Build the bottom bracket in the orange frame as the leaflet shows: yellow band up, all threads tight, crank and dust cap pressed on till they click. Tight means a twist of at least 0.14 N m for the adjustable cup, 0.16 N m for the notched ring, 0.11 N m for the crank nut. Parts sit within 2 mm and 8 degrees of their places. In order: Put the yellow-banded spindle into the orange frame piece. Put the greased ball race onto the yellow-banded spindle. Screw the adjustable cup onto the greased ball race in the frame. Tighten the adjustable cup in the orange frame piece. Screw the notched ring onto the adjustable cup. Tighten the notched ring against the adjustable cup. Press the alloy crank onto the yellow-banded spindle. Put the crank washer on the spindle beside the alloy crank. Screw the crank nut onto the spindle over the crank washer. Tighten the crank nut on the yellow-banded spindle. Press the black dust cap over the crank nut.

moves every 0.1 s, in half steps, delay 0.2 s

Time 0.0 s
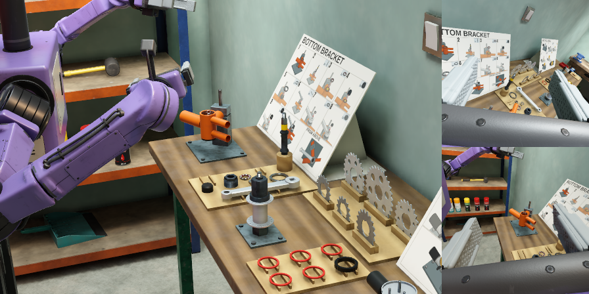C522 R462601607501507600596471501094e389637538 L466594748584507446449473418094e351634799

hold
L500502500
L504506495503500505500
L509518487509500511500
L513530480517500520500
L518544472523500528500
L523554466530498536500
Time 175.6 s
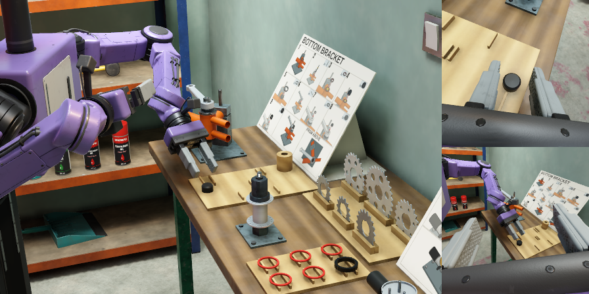C522 R446601584526507596593471477094e359637535 L479677653544558431415500447040e443628772

L505530492
L502520496
hold
hold
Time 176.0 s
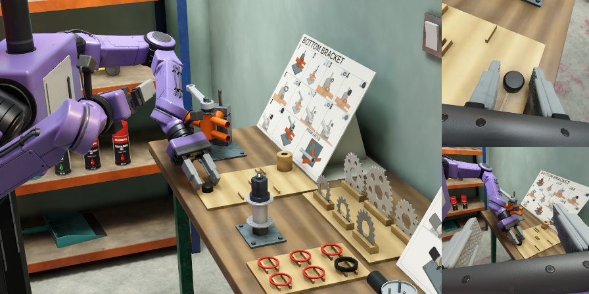C522 R446601584526507596593471477094e359637535 L480683652544558431415500447040e444631770

hold
L500500500498498501460
hold
hold
hold
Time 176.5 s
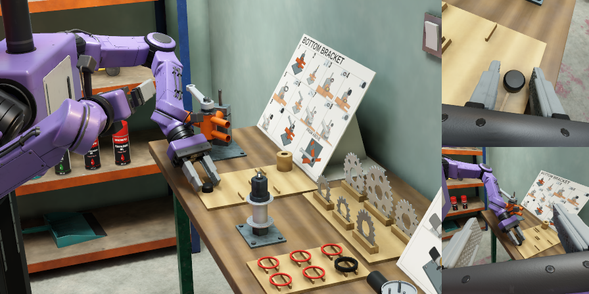C522 R446601584526507596593471477094e359637535 L480683651544557431416500446027e444632770

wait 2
L499490503
L499478506500502500500
L499458517500504500500
L499438529500508500500e478458533
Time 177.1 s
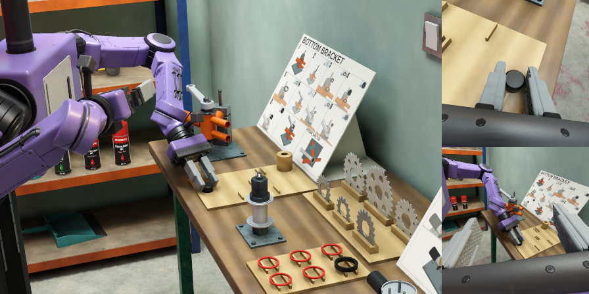C522 R446601584526507596593471477094e359637535 L480683652544557431416500446027e444632770

L499416543500510500500
L501402557500512500500
L500396567500514500500
L500396574500516500500
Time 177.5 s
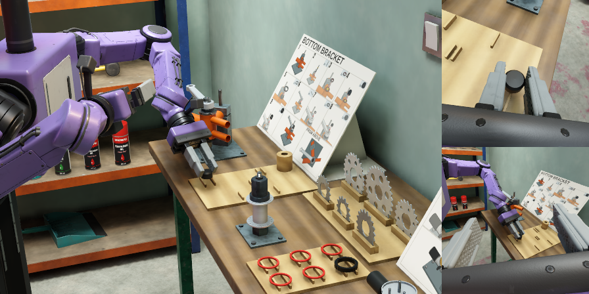C522 R446601584526507596593471477094e358637535 L480674656542557430414500449027e441625775

L500398578500516500500
L499400584500516500500
L499408591500516500500
L499418598498518501500
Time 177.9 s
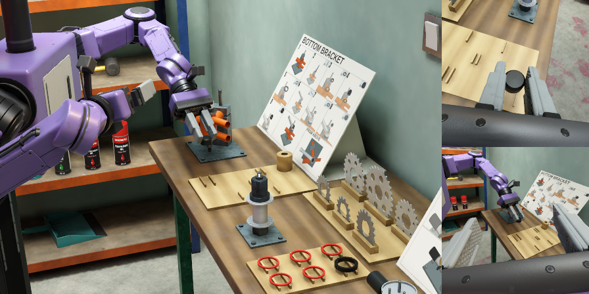C522 R446601584526507596593471477094e358637535 L480654670535557426410500457027e425613788

L500434607498518501500
L500452612498518501500
L501476609498516501500
L500494600498514501500
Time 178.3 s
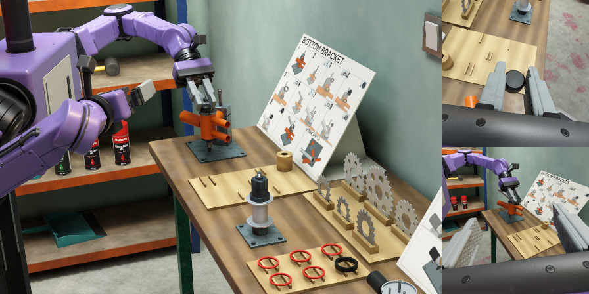C522 R446601584526507596593471477094e358637535 L480642684529557424407500464027e414614794

L500506578500510500500
L500512555501508502500
L499510529
L501506513
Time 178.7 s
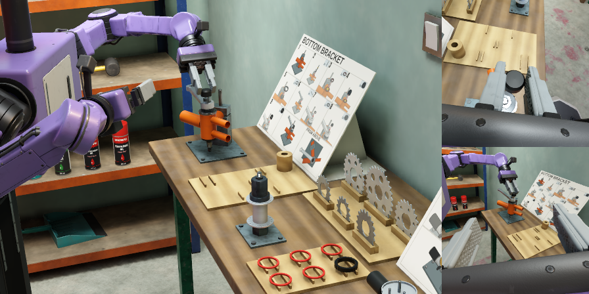C522 R446601584526507596593471477094e358637535 L480639701523556421404500472027e402618797

hold
hold
hold
L501502502
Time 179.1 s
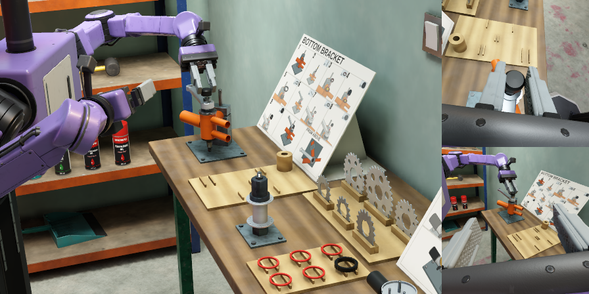C522 R446601584526507596593471477094e358637535 L480641705521557421403499474027e401618798

L501504502
L499510503
L499518503
L499522503
L501524502
L502522499
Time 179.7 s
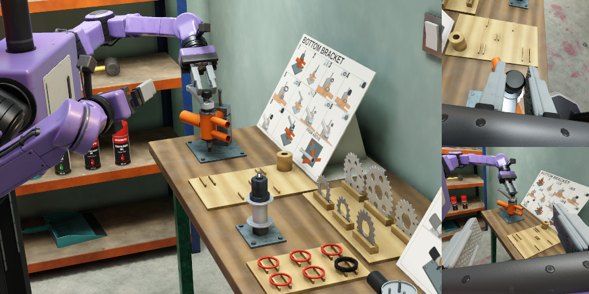C522 R446601584526507596593471477094e358637535 L480643706521557421403499474027e400619798

L502520496
L501514494
L501516497
hold
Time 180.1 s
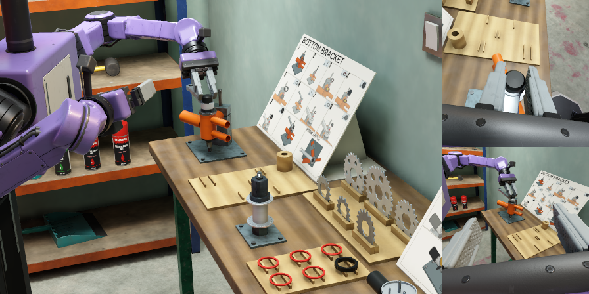C522 R446601584526507596593471477094e358637535 L481645705522557420403500474027e401619798

hold
L501512497
L502510499
L500504500
L498500501
L499498503
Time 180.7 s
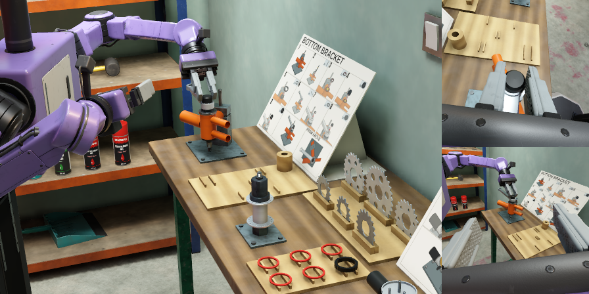C522 R446601584526507596593471477094e358637535 L480646705522556420404500474027e400619798

L499496503
hold
L498494501
hold
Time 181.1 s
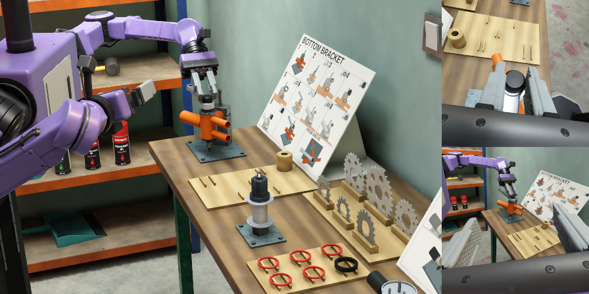C522 R447601584526507596593471477094e358637535 L481645706521557421403500474027e400619798

hold
L500496500499500498513
hold
hold
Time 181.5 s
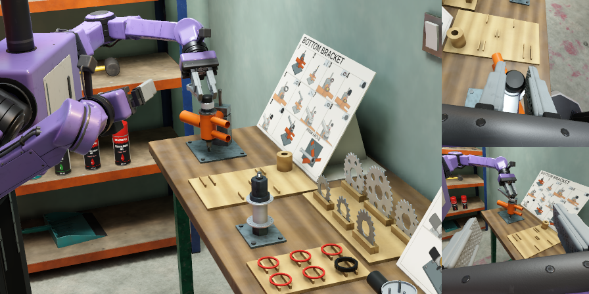C522 R447601584526507596593471477094e358637535 L480645706521557421403499474027e400619798

hold
hold
hold
hold
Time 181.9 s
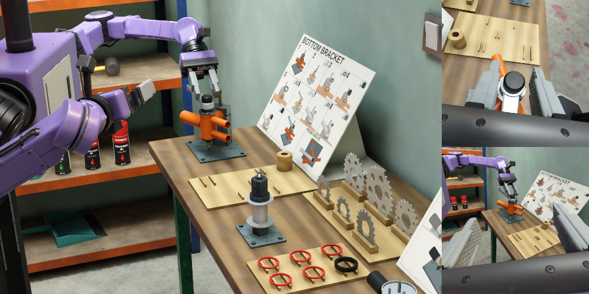C522 R446601584526507596593471477094e358637535 L481645706521557421403500474040e400619798

L497494502
L497484507
L496468517
L492454529
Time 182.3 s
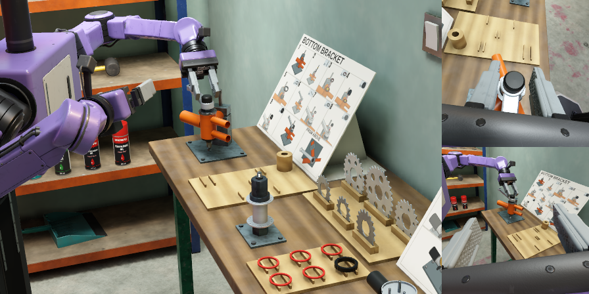C522 R446601584526507596593471477094e358637535 L480644706521557421403500474040e400619798

L489438545
L484428557
L483426563
L482432561
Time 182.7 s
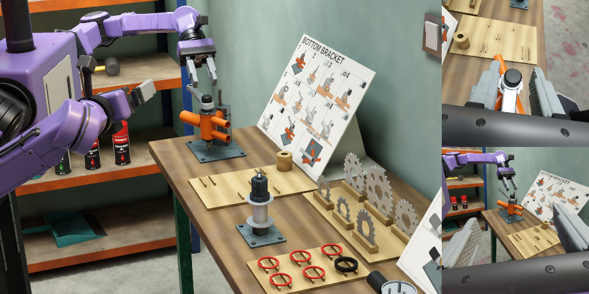C522 R446601584526507596593471477094e358637535 L479636711522557421404500474040e397619798

L486446549
L489462535
L496480519
L498490508
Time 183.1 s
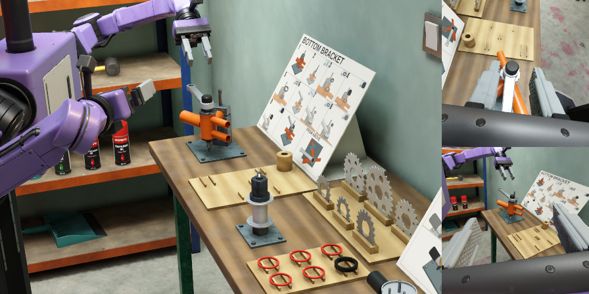C522 R446601584526507596593471477094e358637535 L476625721522557421404500474040e393621799

hold
hold
hold
hold
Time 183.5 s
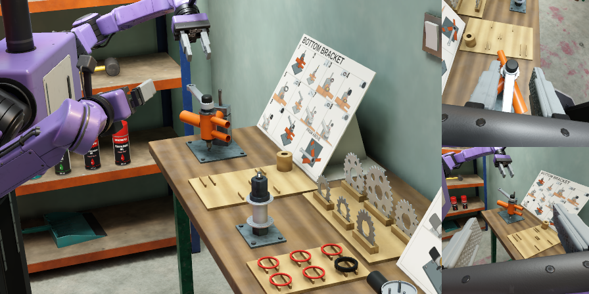C522 R446601584526507596593471477094e358637535 L476624723521557421403500474040e392621799

hold
hold
hold
hold
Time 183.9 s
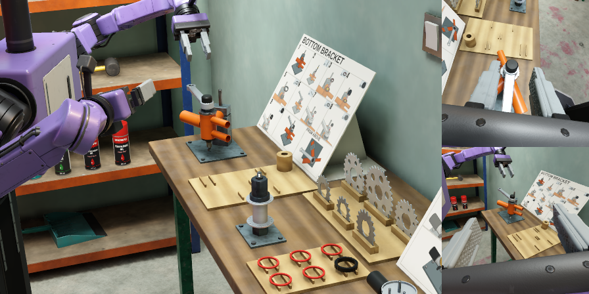C522 R446601584526507596593471477094e358637535 L476624723521557421403500474040e392621799

hold
hold
hold
hold
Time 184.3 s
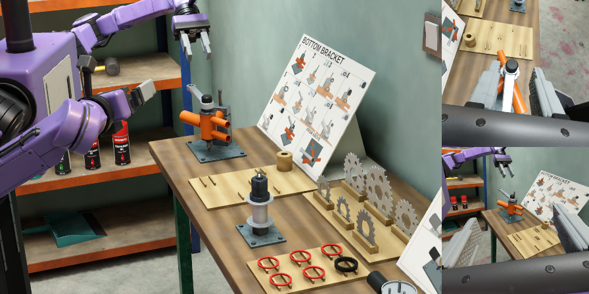C522 R446601584526507596593471477094e358637535 L476624722521557421403500474040e392621799

done
